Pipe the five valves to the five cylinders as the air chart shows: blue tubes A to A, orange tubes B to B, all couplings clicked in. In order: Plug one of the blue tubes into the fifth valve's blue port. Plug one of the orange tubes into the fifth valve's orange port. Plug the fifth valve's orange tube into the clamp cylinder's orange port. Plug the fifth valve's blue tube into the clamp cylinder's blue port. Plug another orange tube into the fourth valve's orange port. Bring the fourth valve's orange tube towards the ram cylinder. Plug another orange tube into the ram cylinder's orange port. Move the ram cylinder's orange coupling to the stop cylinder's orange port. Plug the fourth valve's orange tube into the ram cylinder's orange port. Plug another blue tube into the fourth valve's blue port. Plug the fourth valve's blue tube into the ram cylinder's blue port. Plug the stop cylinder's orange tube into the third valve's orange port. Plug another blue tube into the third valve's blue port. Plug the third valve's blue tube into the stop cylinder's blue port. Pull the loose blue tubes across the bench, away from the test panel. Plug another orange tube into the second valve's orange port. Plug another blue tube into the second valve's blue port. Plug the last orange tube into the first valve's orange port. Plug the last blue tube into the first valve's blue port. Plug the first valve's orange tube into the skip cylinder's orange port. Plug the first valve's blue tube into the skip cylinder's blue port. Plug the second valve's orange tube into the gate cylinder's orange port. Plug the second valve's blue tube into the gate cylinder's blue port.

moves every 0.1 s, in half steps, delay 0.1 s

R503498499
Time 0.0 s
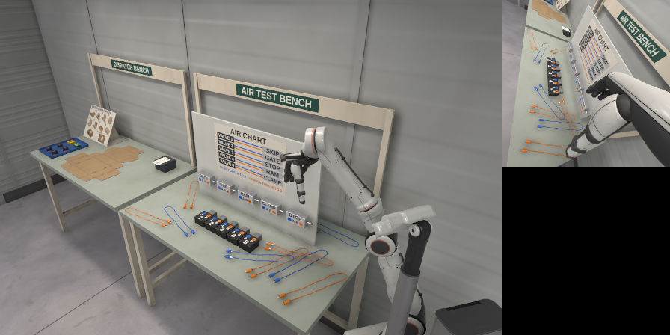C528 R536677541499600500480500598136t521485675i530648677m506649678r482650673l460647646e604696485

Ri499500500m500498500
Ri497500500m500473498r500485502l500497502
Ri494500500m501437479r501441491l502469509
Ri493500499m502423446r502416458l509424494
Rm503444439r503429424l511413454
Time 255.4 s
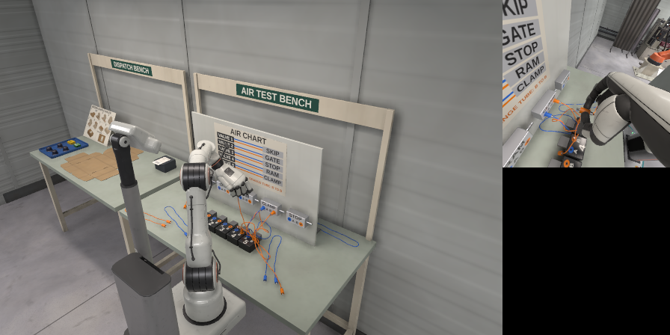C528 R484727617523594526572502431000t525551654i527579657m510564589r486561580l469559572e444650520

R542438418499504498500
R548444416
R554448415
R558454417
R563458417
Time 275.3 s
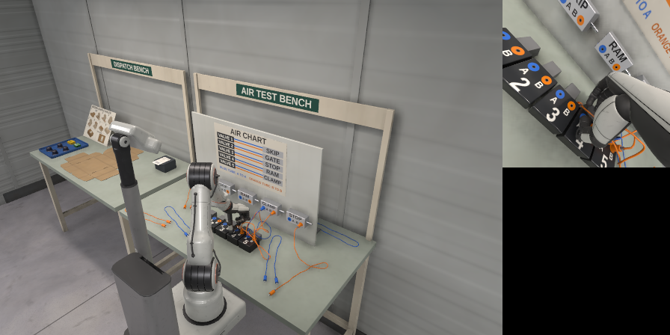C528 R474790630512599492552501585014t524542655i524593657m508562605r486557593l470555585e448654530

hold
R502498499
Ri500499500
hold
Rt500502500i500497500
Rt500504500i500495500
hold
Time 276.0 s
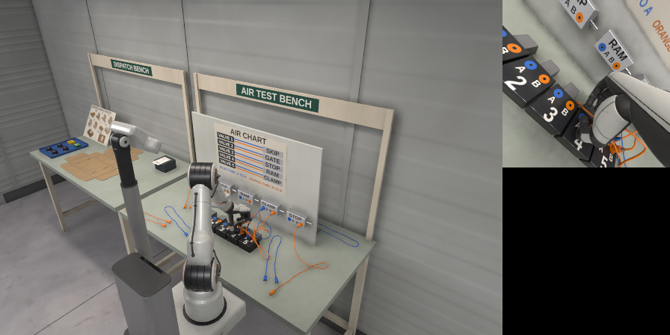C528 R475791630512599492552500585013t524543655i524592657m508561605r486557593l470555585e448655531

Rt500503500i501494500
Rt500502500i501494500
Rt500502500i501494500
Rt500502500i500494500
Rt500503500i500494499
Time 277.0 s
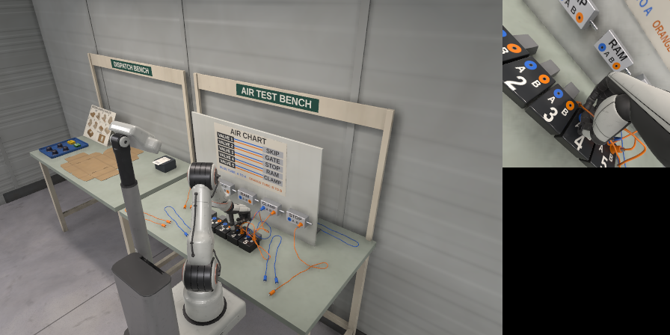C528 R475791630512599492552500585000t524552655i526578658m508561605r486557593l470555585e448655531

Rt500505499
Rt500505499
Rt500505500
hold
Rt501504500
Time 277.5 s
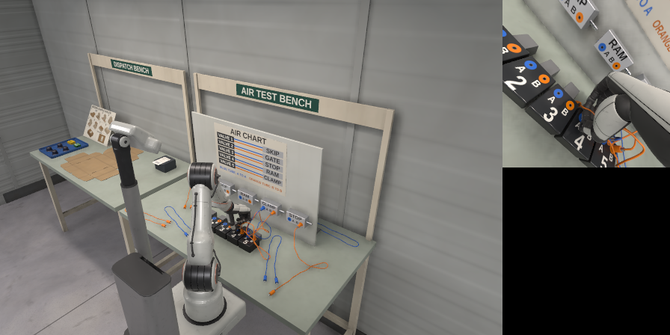C528 R475791630512599492552500585000t524557655i526578658m508562605r486557593l470555585e448655531

Rt501505500
Rt501501499
Rt501504498i501494497m500500499r500500499l501500499
Rt502507496i502490495m501500495r500500496l501501496
Rt502510495i502488494
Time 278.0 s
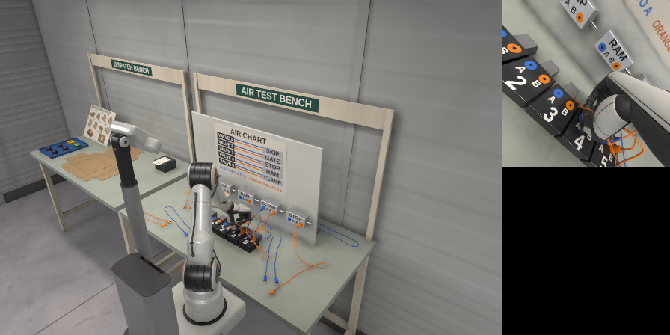C528 R475791630512599492552500585000t524559655i526578658m509562605r486557593l470555584e448655531

Rt502508496i502490495m500500495r500500496l501501496
Rt502509495i502490494m500500495r500500496l501501496
Rt502510495i502489494r500500496
Rt502511494i502488493m500500496r500501496l500501497
Rm500500496r500501496l500501497
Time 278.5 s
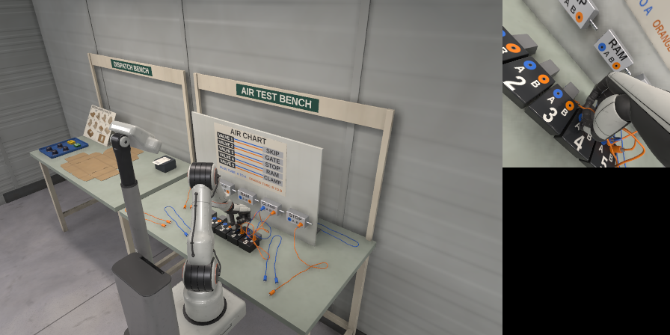C528 R476791630512599492553500585000t525560654i527577657m509562597r486557586l470557578e448655531

Rm500500496r500501496l500501497
Rm500500496r499501496l500501497
Rm500501496l500501497
Rr499502498
Rm500502498
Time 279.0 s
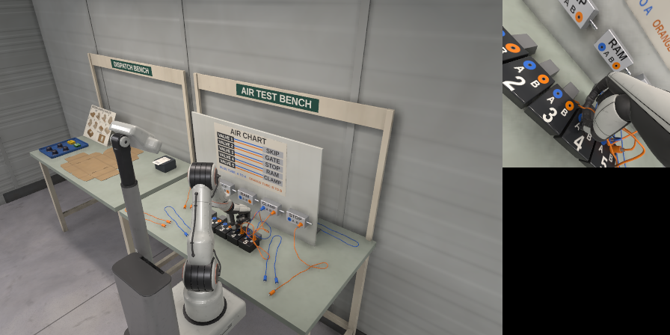C528 R476791630512599492553500585000t525560654i528577657m509563590r486558581l469559573e448655531

Rr500502499
Rr500502499
Rt501512493i501486492
R497492495t502519489i502480488m500500501r500501500
R497484495i503479487
R497474495t503519489
R498468494t502517490i503482489m500500499r499500499
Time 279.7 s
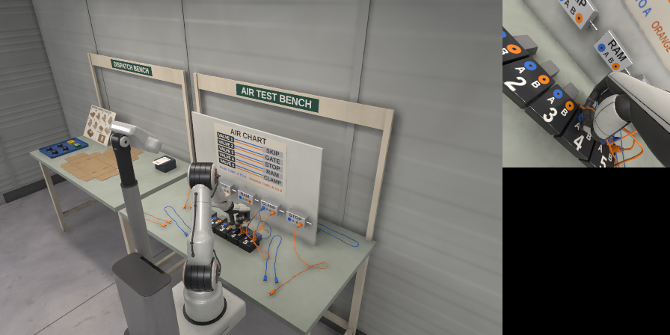C528 R475790630512599492553500585000t525561653i527576656m509564589r486561580l469559572e448654530

R495460492t502513493i503486492m500500498r499501498l500501499
R492456488t501509496i502490495
R491458487
R490464485t500512494i499488493
R490472488t501514493i501485492m500500501r500500501l501499501
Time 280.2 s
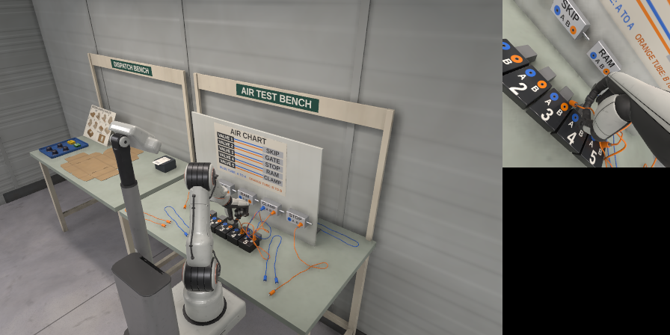C528 R474780628512599493552500585000t525560654i528576656m509564588r485562578l468560571e447650522

R493484490t502513493i503486492
R498492494t501511495i501488494
R501496497t501508496i494493496r500500499
Rr500500499
hold
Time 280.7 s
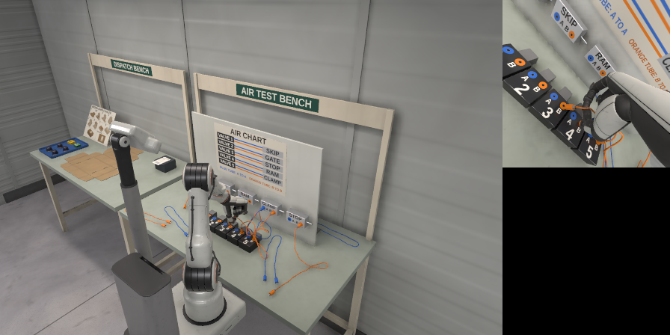C528 R472776626512599492552500585000t524561653i531575656m509564589r486562579l469559572e446649518

hold
hold
hold
hold
hold
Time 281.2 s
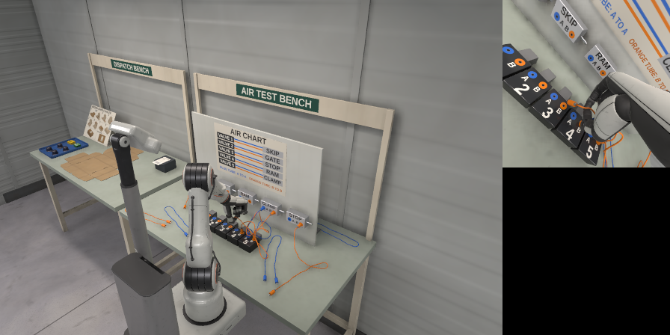C528 R472776626512599492552500585000t522561654i526575656m509564589r486561579l469559572e447649519

hold
hold
hold
hold
hold
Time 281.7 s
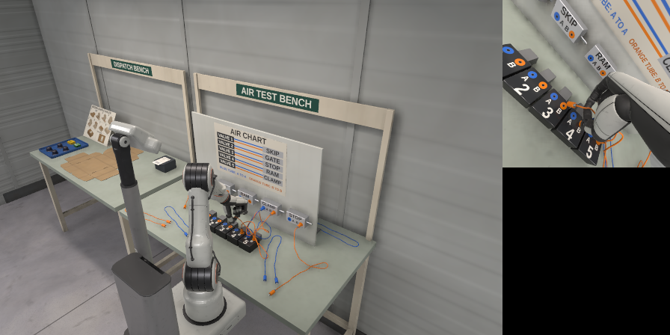C528 R472776626512599492552500585000t522561654i526575656m509564589r486561579l469559572e447649519

hold
hold
hold
R498498494502492499500
R496496491502486496500
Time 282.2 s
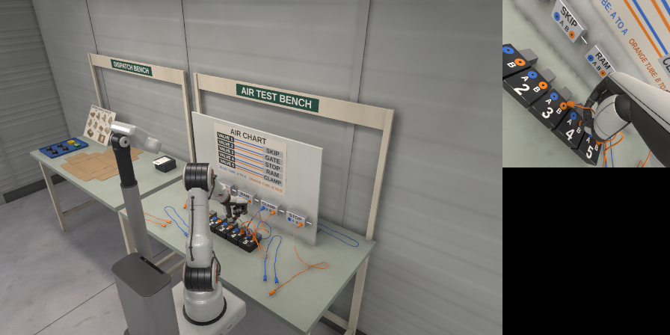C528 R472776626512599492552500585000t522561654i526575656m509564589r486561579l469559572e446649519

R495494489501478494500t503510495i502490494
R494494487501472494500t503509496i502491495
R494494483501468494500
R494492480503466493500t504512494i502489493
R494492480503464493500t504514493i502487492
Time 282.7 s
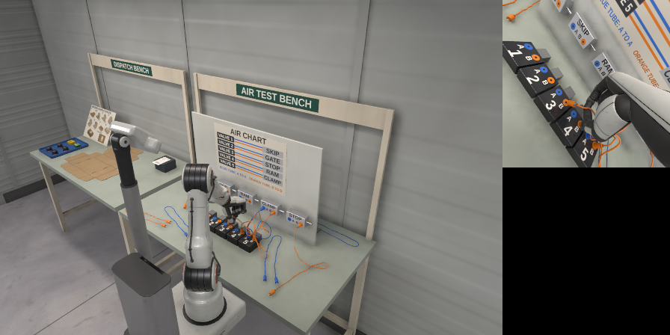C528 R471775624518598497532497595000t522561654i527575656m509564589r486561579l469559572e447647513

R493494478503464493500t505516492i503485491
R495496477501466494500t505517490i504483489
R495496474500466493500t506519489i504481488
R498496475503466493500
R497498473503466493500
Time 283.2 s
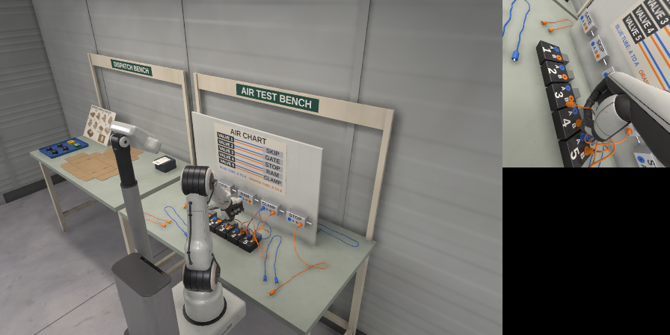C528 R469774620525597505502495600000t522561653i526575656m509564589r486561579l469559572e447645505

R498502471501464494500
R497502469501466494500
R500504467498466494500
R502502463498466494500
R504504459498466494500
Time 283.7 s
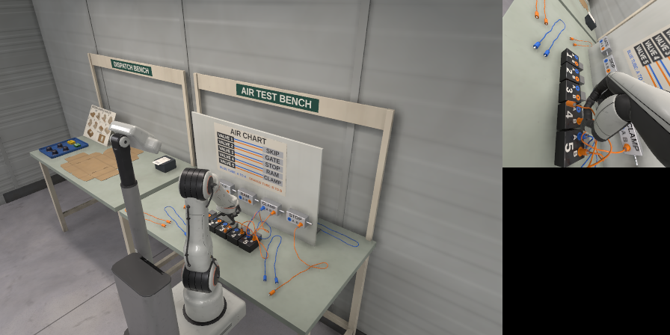C528 R469773613529595515469494595000t522561653i527575656m509564589r486561579l469559572e447644498

R506506458500466496500
R508508454498468497500
R513512446495468496500
R516514440495468496500
R519518433493472497500
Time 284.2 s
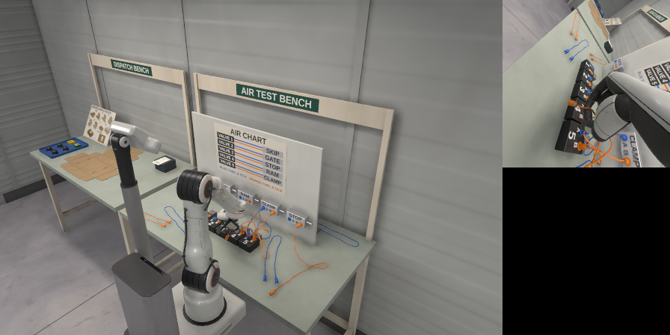C528 R470774602528593524440497580000t522561653i527575656m509564589r486561579l469559572e447644493

R524522427493476500500
R529528424489480502500
R532536424487486506500
R534542431487494509500
R534552442483502511500
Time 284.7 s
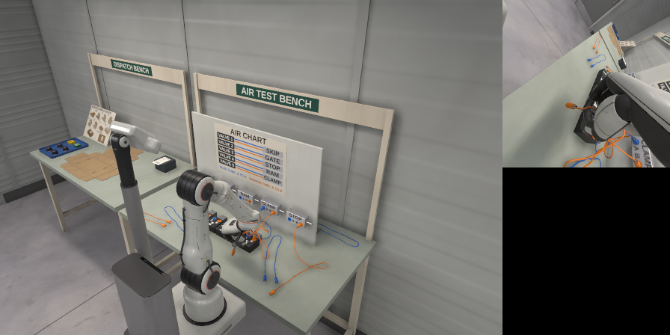C528 R476781582522594526422501562000t522561653i527575656m509564589r486561579l469559572e449644492

R533560459482504512500
R529560479484504513500
R523550495488504508500
R516538502492504505500t505517490i503483489
R510526505493502504500t505518490i503482489
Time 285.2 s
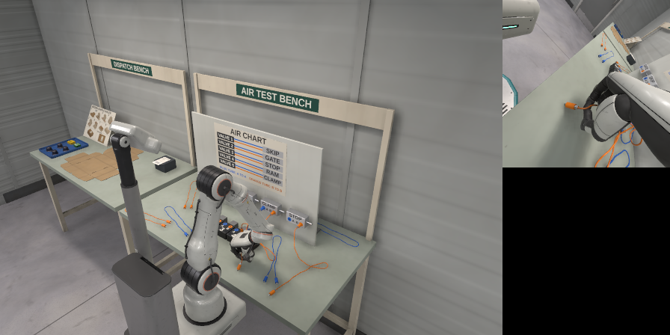C528 R484796572511598515422500563000t522561653i527575656m509564589r486561579l469559572e463647505

R508518505t506519489i504481488
R504512502
R501504502500500500500
hold
hold
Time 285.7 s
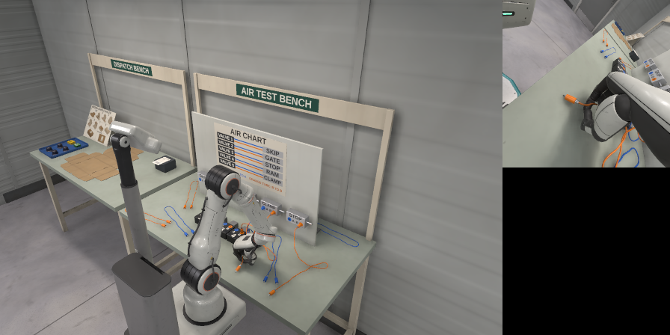C528 R485801573509599511423500563000t522561653i527575656m509564589r486561579l469559572e469650510

hold
hold
hold
hold
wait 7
Ri504482488
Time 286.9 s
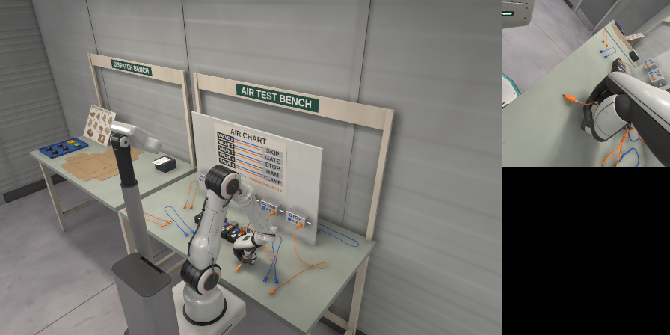C528 R485801573509599511423500564000t522561653i527575656m509564589r486561579l469559572e469650510

Rt505512492i503488491m500499503r500499502l501499502
Rt503495500i500503497m500495506r500496505l502496504
Rt502481503i498517500m500496512r500499509l501497510
Rt501478502i496519501m500498511r500498511l501498510
Ri497515502m500501509
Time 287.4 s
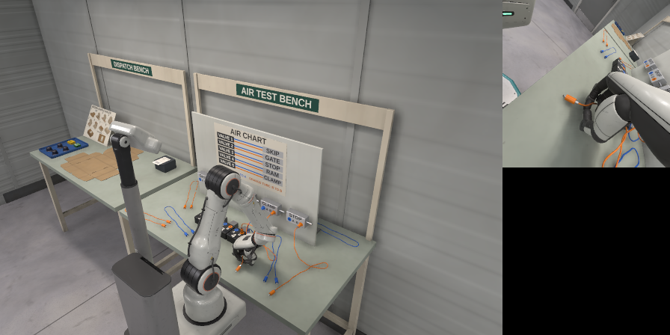C528 R485801573509599511423500564000t523559652i528577654m509561593r486559583l470556575e469650510

Rm500502506r500498505
Rl500500502
Rr500500502l500500501
Rr500500501
hold
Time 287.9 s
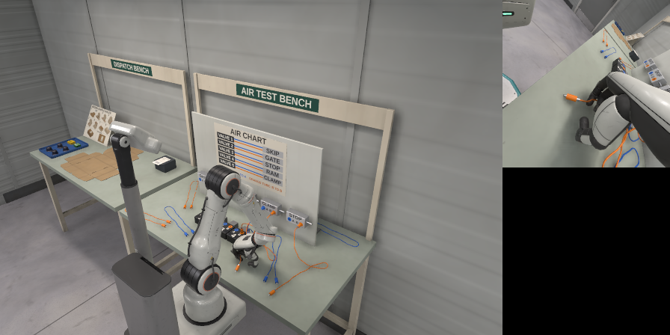C528 R485801573509599511423500564018t524539654i524594656m509561606r486557593l469555585e469650510

R501498497
R501496497
R499496498
hold
R499496498
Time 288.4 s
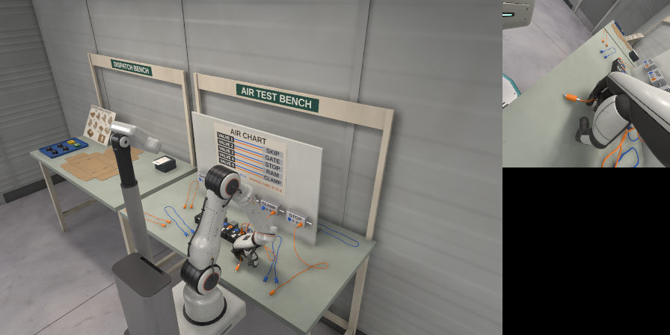C528 R485800573509599511423500564018t524539654i524594656m509561606r486557594l469555585e468650510

R500494500
R502490499
R501484497
R501472497
R499464498
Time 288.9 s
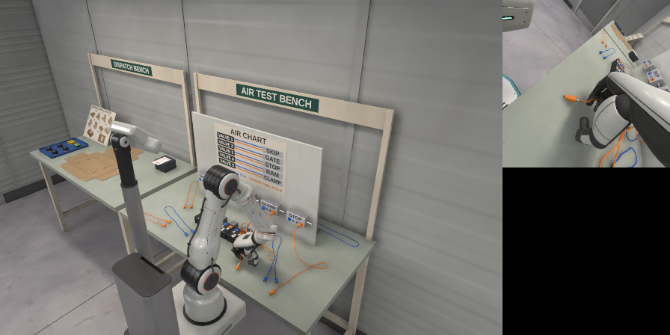C528 R485798573509599511423500564018t524539654i524594656m509561606r486557594l469555585e467649509

R500458500
R499456498
R500470500
R500488500
hold
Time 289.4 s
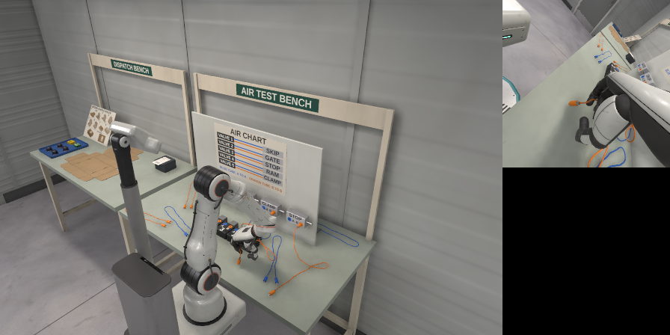C528 R485788573509599512423500564018t524539654i524594656m509561606r486557594l469555585e460646502

R501500497
hold
hold
hold
hold
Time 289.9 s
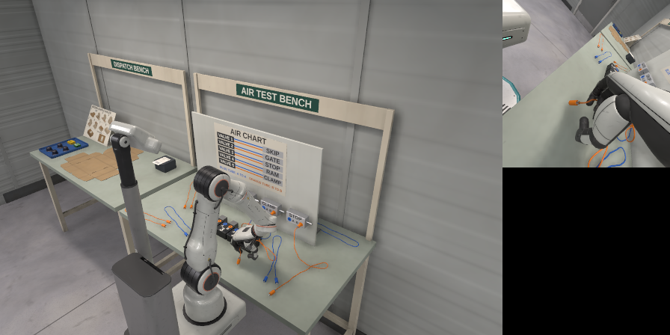C528 R485788573509599511423500563018t524539654i524594656m509561606r486557594l469555585e460646502

hold
hold
hold
R501508502t500498500i500502500
R504518502t499492502i499508502
